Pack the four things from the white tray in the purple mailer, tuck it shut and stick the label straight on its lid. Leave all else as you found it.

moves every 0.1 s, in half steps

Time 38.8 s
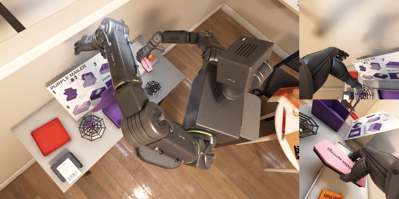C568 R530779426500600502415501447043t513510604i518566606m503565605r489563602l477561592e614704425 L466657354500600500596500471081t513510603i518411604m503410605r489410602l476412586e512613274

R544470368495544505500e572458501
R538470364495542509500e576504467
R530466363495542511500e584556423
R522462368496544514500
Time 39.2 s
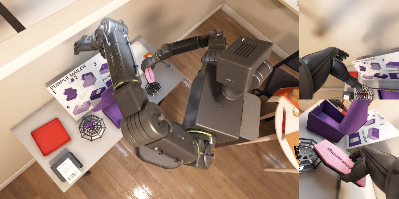C568 R537774403496600501405497470043t513510604i518566606m503565605r489563602l477561592e628703420 L465658354500600500596500471081t513510603i518411604m503410605r489410602l476412586e512613274

R513460373498544516500
R504458378500544518500
R492458378500542520500
R482458379499542522500
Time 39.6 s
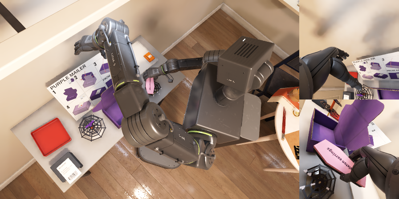C568 R538767382487599502401487495043t513510604i518566606m503565605r489563602l477561592e640720393 L466657354500600500596500471081t513510603i518411604m503410605r489410602l476412586e512613274

R468466381500542520500
R453474386500542516500e469556305
R436486392499544510500e436548343
R421500402498544502500e409546386
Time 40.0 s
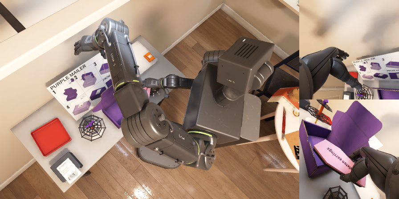C568 R531763362478597506405477520043t513510604i518566606m503565605r489563602l477561592e637731360 L465657354500600500596500471081t513510603i518411604m503410605r489410602l476412586e512613275

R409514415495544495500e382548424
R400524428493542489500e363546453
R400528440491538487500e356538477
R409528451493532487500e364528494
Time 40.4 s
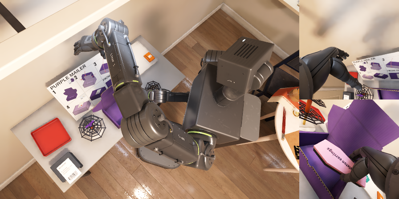C568 R517766350484598507411482542043t513510604i518566606m503565605r489563602l477561592e615739349 L465658354500600500596500471081t513510603i518411604m503410605r489410602l476412586e512613275

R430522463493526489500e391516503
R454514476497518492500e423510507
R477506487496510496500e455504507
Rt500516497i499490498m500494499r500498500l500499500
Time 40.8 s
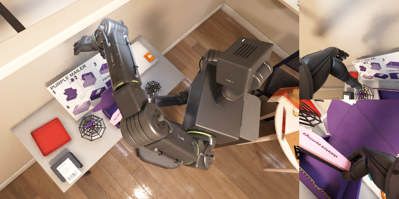C568 R505770344491599506418489556027t513521603i518559605m503561604r489562602l477561592e600741349 L465658354500600500596500471081t513510603i518411604m503410605r489410602l476412586e512613274

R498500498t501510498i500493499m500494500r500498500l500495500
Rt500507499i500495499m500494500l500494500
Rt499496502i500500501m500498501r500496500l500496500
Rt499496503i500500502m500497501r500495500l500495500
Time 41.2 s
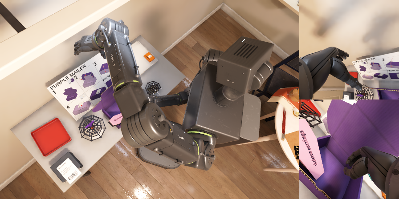C568 R504770343492599506418490556012t513529602i518553604m503555604r489559602l477556592e599741349 L465657354500600500596500471081t513510603i518411604m503410605r489410602l476412586e512613274

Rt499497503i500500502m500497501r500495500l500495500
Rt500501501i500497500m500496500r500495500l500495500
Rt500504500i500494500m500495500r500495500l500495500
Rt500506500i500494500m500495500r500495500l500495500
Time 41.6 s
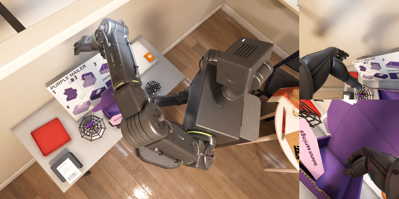C568 R504770343492599506418490556012t513527605i518551605m503551605r489553602l476551592e599741349 L465658354500600500596500471081t513510603i518411604m503410605r489410602l476412586e512613274

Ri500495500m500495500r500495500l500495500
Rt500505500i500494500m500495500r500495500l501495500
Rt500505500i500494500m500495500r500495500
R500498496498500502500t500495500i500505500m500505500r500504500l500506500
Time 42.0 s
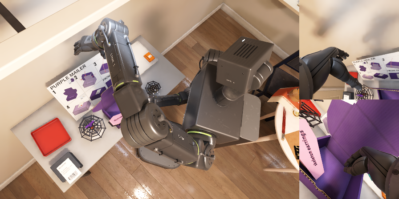C568 R504770344492599506418490556000t513533605i518545606m503545605r489547602l477545592e600741349 L465657354500600500596500471081t513510603i518411604m503410605r489410602l476412586e512613274

R499498492493502505500t500488500i500515500m500512500r500511500l499513500e497502508
R494496483487504511500t500483500i500518500m500518500r500517500l499517500e496502514
R491496477478504514500t500481500i500520500m500519500r500518500l500519500e497502524
R487494470472504517500t500481499i500518499m500517500r500513500l499520500e496502530
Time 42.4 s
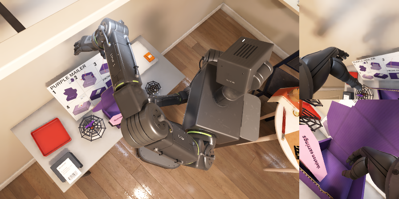C568 R503770342488599501419490558026t513521605i518559606m503559605r489560602l476559592e599741351 L465657354500600500596500471081t513510603i518411604m503410605r489410602l476412586e512613274

R486496466469506521500t500481500i500518500m500519500r500518500l499519497e499502528
R486496464467506520500t500483500i500516500m500516500r500516500l501515496e504502515
R486496464467506520500t500489500i500510500r500513500e510500501
R488496464467506520500i500504499e510500497
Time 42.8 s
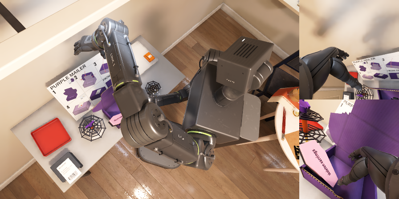C568 R500769335477596484422492562070t513498605i518581606m503580606r489580603l476581589e600741354 L465658354500600500596500471081t513510603i518411604m503410605r489410602l476412586e512613274

R488496464467506522500e507500509
R486496464467506522500e502502520
R486496464469506523500e497502528
R486496466469506521500e492502529
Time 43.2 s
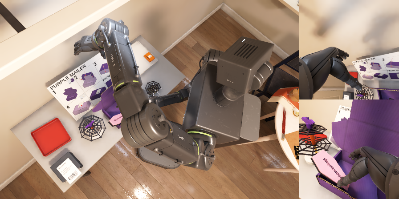C568 R497768328463586466426495567075t513496605i518583605m503583605r489583603l477583588e601742356 L465657354500600500596500471081t513510603i518411604m503410605r489410602l476412586e512613274

R486498466469506521500e493502527
R488498468472504517500e491500525
R493498475478502514500e491500521
R496498485487502509500e492500515
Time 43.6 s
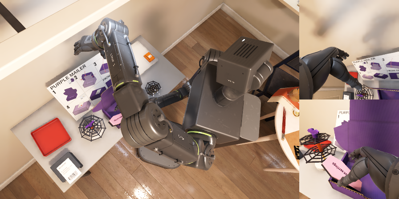C568 R494768322454576453428499569075t513496605i518583605m503583605r489583603l477583588e599742360 L465657354500600500596500471081t513510603i518411604m503410605r489410602l476412586e512613274

R499498492e495500509
R500498498498500502500
hold
hold
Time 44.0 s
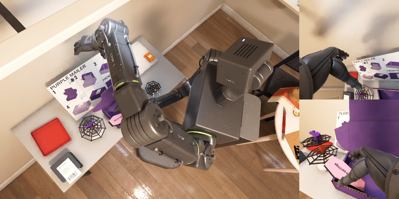C568 R494768321452573451428499570075t513496605i518583605m503583605r489583603l477583588e599742362 L465657354500600500596500471081t513510603i518411604m503410605r489410602l476412586e512613274

hold
R502500498
R500504496
R493512491500502500500e481500504
R486522486500504498500e469500504
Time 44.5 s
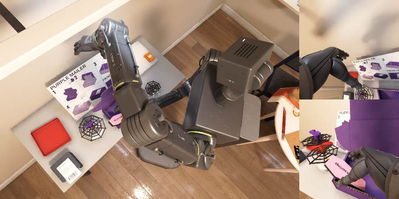C568 R493769320452573452429500570075t513496605i518583605m503583605r489583603l477583588e598742362 L465657354500600500596500471081t513510603i518411604m503410605r489410602l476412586e512613274

R478530479e462500496
R477534477
R482528480
R488518486
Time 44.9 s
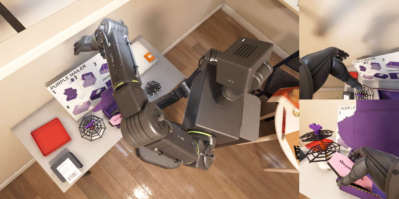C568 R489774317452574452429500571075t513496605i518583605m503583605r489583603l477583588e593742360 L465658354500600500596500471081t513510603i518411604m503410605r489410602l476412586e512613274

R495510493
hold
hold
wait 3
R502500500
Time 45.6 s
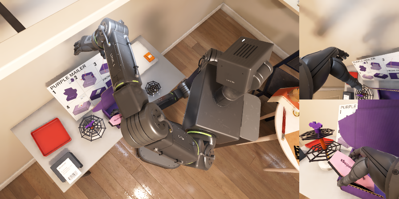C568 R489775316452574452429500571075t513496605i518583605m503583605r489583603l477583588e592742359 L465657354500600500596500471081t513510603i518411604m503410605r489410602l476412586e512613274

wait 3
Rt500504500i500495500m500496500r500497500l500497502
Ri500494500m500495500r500496500l500496502
R502498500t500504500
Rt500503500i500495500m500495500r500496500l500497501
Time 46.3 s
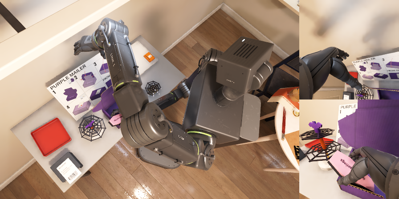C568 R489775317452574452429500571066t513500605i518577605m503579605r489580603l477580590e592742359 L465657354500600500596500471081t513510603i518411604m503410605r489410602l476412586e512613274

Rt500504500i500494500m500495500r500496500l500496502
Rm500495500r500496500
Rt500503500i500495500m500495500r500496500l500494501
Rt500503500i500495500m500495500r500496500l500493501
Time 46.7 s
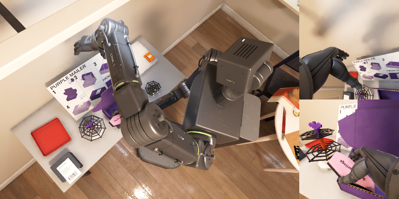C568 R489775317452574452429500571057t513503605i518572605m503573605r489576602l477575592e592742359 L465657354500600500596500471081t513510603i518411604m503410605r489410602l476412586e512613274

Rt500498500i500499500m500495500r500496500
Rm500495500r500496500l500495500
Rt500502500i500499500m500500499r500494500
Rt500510500i500496500m500500499r500493500
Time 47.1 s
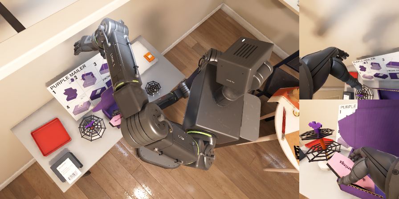C568 R489775317452574452429500571057t513501605i518571605m503569605r489570602l477568592e592742359 L465657354500600500596500471081t513510603i518411604m503410605r489410602l476412586e512613274

Rt501517500i500493500m500499500
Rt501517500i500492500m500496500r500498499
R504498502i500491500m500495500r500497499l500499500
R505492511t500515499i500490499
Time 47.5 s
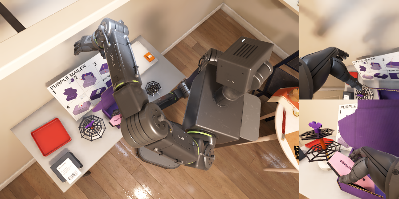C568 R489775317452574452429500571053t513504605i518571605m503570605r489568602l477567592e592742359 L465657354500600500596500471081t513510603i518411604m503410605r489410602l476412586e512613274

R509490523502498498500r500497500
R516494538507496493500
R520500549514494488500i500492499
R523508557518494484500
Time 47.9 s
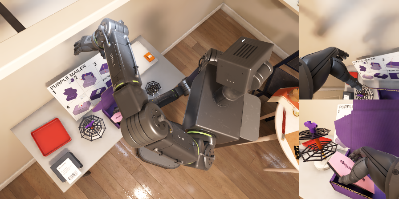C568 R491775322456577454428500570053t513504605i518570605m503569605r489568602l477566592e593742364 L465657354500600500596500471081t513510603i518411604m503410605r489410602l476412586e512613274

R523516559520494480500e497496546
R522524555525496477500e489496541
R519530547527496473500
R512534534532496472500
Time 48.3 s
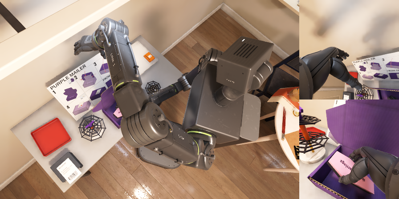C568 R494779332467587464426500567053t513504605i518570605m503569605r489568602l477566592e592741371 L465658354500600500596500471081t513510603i518411604m503410605r489410602l476412586e512613274

R507536523532494472500
R505538513534494472500
R501540506532496472500
R500538502529498473500
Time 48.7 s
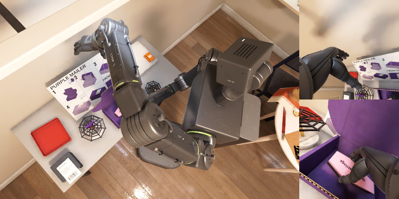C568 R496785336481596479424499565053t513504605i518570605m503569605r489568602l477566592e586741369 L465657354500600500596500471081t513510603i518411604m503410605r489410602l476412586e512613274

R498536500527498477500
R498532498522498481500t499516499
R496528496518500484500
R498522496514500488500
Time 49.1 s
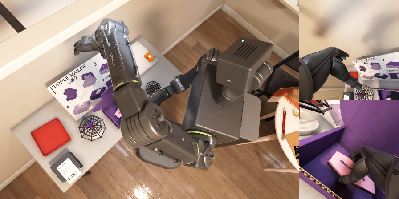C568 R496792336496600495424500564053t513504605i518570605m503569605r489568602l477566592e580740364 L465657354500600500596500471081t513510603i518411604m503410605r489410602l476412586e512613274

R498514498511500491500
hold
hold
R502502500
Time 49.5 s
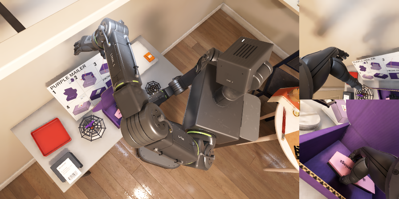C568 R495794336500600500424500564053t513504605i518570605m503569605r489568602l477566592e577739362 L465657354500600500596500471081t513510603i518411604m503410605r489410602l476412586e512613274

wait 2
Rt499513500i499493500r501498500
Rt500505500i500497500m500499500r500499500
Rt500499500i500501500m500501500r500501500
Rt500499500l500501500
Rt500499500i500502500m500502500r500502500l500503500
Rt500498500i500502500m500503500r500503500l500504500
